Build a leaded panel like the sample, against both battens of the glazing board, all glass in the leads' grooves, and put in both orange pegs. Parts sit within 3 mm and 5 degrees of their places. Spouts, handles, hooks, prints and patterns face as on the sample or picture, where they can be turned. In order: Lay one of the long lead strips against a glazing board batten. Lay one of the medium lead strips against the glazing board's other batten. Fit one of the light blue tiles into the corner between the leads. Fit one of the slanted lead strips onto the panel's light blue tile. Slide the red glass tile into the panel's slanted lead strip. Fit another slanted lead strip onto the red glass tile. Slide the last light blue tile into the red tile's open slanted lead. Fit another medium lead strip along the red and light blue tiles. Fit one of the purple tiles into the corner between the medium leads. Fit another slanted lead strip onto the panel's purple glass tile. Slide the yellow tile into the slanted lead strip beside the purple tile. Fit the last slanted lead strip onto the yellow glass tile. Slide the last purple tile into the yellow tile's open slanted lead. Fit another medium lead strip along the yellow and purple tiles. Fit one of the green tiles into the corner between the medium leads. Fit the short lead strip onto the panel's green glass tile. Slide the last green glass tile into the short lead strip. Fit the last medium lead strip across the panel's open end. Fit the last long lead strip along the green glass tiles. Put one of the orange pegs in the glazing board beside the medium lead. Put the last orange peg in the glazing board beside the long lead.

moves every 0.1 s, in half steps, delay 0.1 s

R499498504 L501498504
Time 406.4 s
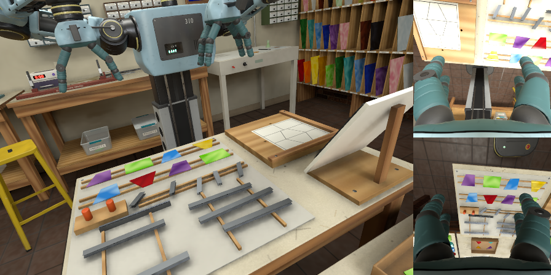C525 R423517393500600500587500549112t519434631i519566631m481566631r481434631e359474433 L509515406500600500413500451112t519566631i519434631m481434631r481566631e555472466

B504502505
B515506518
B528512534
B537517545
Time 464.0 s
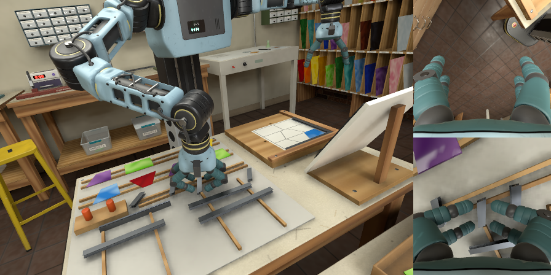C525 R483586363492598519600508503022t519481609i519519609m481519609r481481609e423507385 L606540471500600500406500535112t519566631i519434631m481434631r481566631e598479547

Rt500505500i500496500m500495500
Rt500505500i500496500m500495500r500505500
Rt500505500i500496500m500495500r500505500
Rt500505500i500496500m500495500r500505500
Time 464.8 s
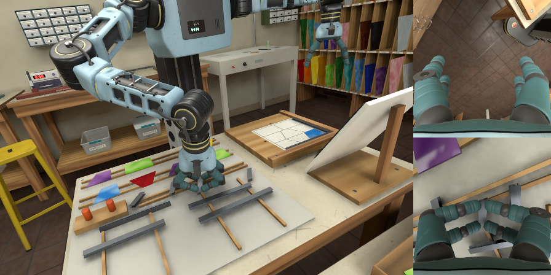C525 R483586363492598519600508503003t519492609i519511609m481510609r481490609e423506385 L606540471500600500406500535112t519566631i519434631m481434631r481566631e598479547

Rt500503499i500497498m500496498r500503498
Rr500503499
Ri500497499m500497499r500503499
hold
Rt500501499
Rm500497498
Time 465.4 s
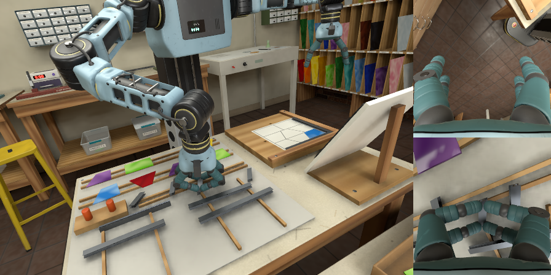C525 R483586363492598519600508503001t519493608i519510608m481508608r481491608e423507385 L606540471500600500406500535112t519566631i519434631m481434631r481566631e598479547

hold
R498492502
R498476502
R511456508
R534440521498500500500
R569440543496500499500
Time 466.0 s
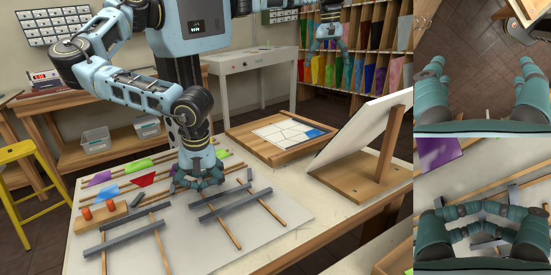C525 R483584363492598519600508503001t519493608i519509607m481508608r481491608e422506385 L606540471500600500406500535112t519566631i519434631m481434631r481566631e598479547

R607454565493500496500
R633470580491502496500e588522491
R650482588489502496500e607528495
R655488593489502494500e622528502
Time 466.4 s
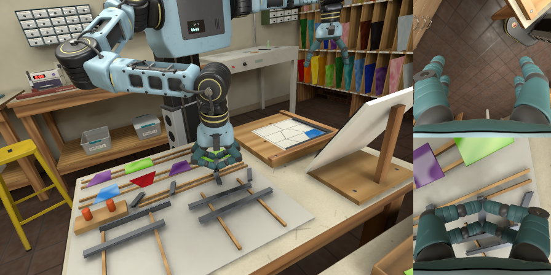C525 R498576371493598516600507503001t519493608i519509607m481508608r481491608e429507383 L606540471500600500406500535112t519566631i519434631m481434631r481566631e598479547

R657492593489502494500
R656498595489502494500
R656504595489502494500
R657510593489502494500
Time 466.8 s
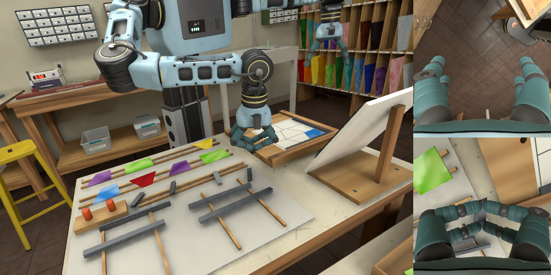C525 R520574383495599511600505501001t519493608i519509607m481508608r481491608e450511384 L606540471500600501406500535112t519566631i519434631m481434631r481566631e598479547

R657514593489502494500
R647516589489502494500
R631514580489500492500
R605512566491500492500
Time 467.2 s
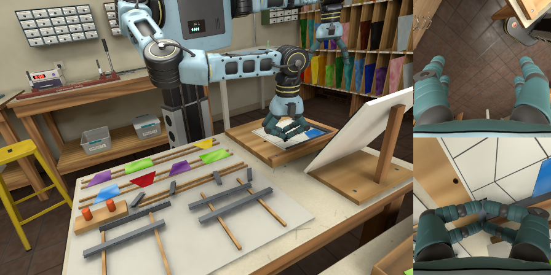C525 R548577399497600505600503500001t519493608i519509607m481508608r481491608e474514394 L606540471500600500406500535112t519566631i519434631m481434631r481566631e598479547

R576510548493500494500
R549506530
hold
R509502506
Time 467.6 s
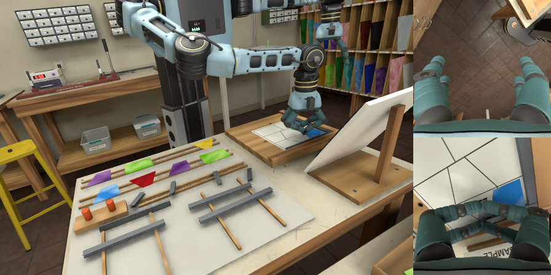C525 R562578408499600501600501500001t519493608i519509607m481508608r481491608e488512404 L606540471500600500406500535112t519566631i519434631m481434631r481566631e598479547

hold
hold
hold
hold
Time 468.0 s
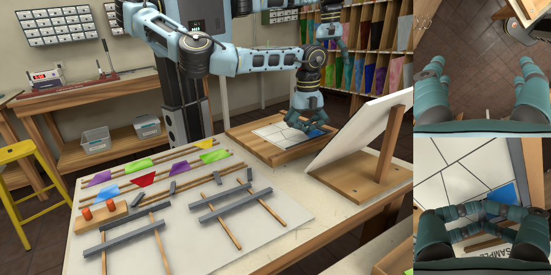C525 R565579409500600500600500500001t519493608i519509607m481508608r481491608e489512405 L606540471500600500406500535112t519566631i519434631m481434631r481566631e598479547

hold
hold
R496498499
hold
R496498499
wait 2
R494506499
R494514499
R492520498
R494522501
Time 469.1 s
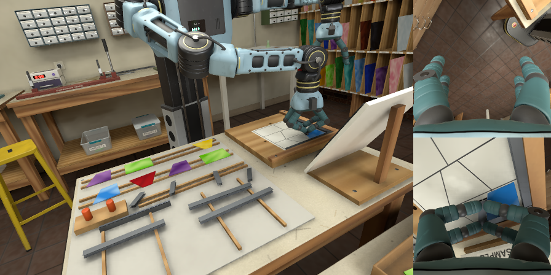C525 R564580409500600500600500500001t519493608i519509607m481508608r481491608e489512405 L606540471500600500406499535112t519566631i519434631m481434631r481566631e598479547

R496520501
R496516501
R496510501498500498500
hold
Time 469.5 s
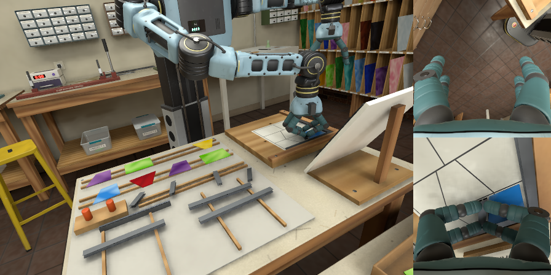C525 R564583408500600500600500500001t519493608i519509607m481508608r481491608e489513406 L606540471500600500406499535112t519566631i519434631m481434631r481566631e598479547

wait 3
Rt500501500i500499499m500498499r500502499
Rt500500501i500500501m500500499r500499500
Rt500498500i500502500m500502500r500498500
Rt500495500i500505500m500505500r500495500
